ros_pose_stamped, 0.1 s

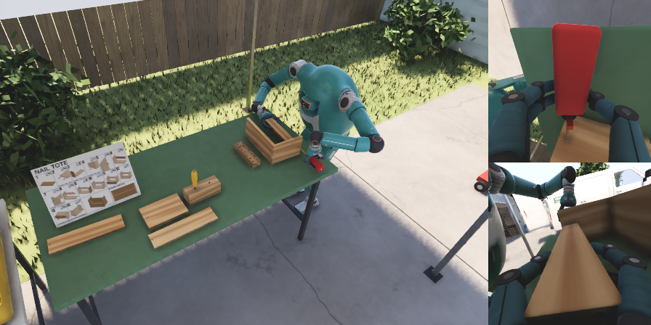R 335 -78 69, 4 100 -2, 98 -4 -18, 40, tips 0 -33 145, 12 37 146, -12 11 141. L 337 301 69, -27 -16 -95, 96 -3 -27, 35, tips 0 27 145, 12 -25 146, -12 -25 145. Base. Camera 1496 1254 1359, -42 -60 -68, -84 53 5
right_pose: {position: {x: 0.3350, y: -0.0777, z: 0.0687}, orientation: {x: -0.554, y: -0.448, z: -0.460, w: 0.530}}
right_gripper: {position: 0.0396}
right_thumb: {thumb_x: 0.0000, thumb_y: -0.0326, thumb_z: 0.1448}
right_index: {index_x: 0.0115, index_y: 0.0371, index_z: 0.1458}
right_middle: {middle_x: -0.0115, middle_y: 0.0112, middle_z: 0.1409}
left_pose: {position: {x: 0.3374, y: 0.3008, z: 0.0694}, orientation: {x: -0.701, y: -0.695, z: 0.156, w: 0.040}}
left_gripper: {position: 0.0350}
left_thumb: {thumb_x: 0.0000, thumb_y: 0.0272, thumb_z: 0.1453}
left_index: {index_x: 0.0115, index_y: -0.0250, index_z: 0.1455}
left_middle: {middle_x: -0.0115, middle_y: -0.0248, middle_z: 0.1451}
base: {forward: 0.0000, left: 0.0000, turn_left: 0.000}

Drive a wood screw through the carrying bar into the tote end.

right_pose: {position: {x: 0.3337, y: -0.0673, z: 0.0707}, orientation: {x: -0.557, y: -0.441, z: -0.461, w: 0.533}}
right_gripper: {position: 0.0250}
right_thumb: {thumb_x: 0.0000, thumb_y: -0.0047, thumb_z: 0.1358}
right_index: {index_x: 0.0115, index_y: 0.0080, index_z: 0.1398}
right_middle: {middle_x: -0.0115, middle_y: 0.0101, middle_z: 0.1407}
left_pose: {position: {x: 0.3370, y: 0.2889, z: 0.0714}, orientation: {x: -0.706, y: -0.691, z: 0.156, w: 0.025}}
left_gripper: {position: 0.0205}
left_thumb: {thumb_x: 0.0000, thumb_y: -0.0148, thumb_z: 0.1224}
left_index: {index_x: 0.0115, index_y: 0.0060, index_z: 0.1327}
left_middle: {middle_x: -0.0115, middle_y: 0.0062, middle_z: 0.1332}
base: {forward: -0.0002, left: 0.0000, turn_left: 0.000}
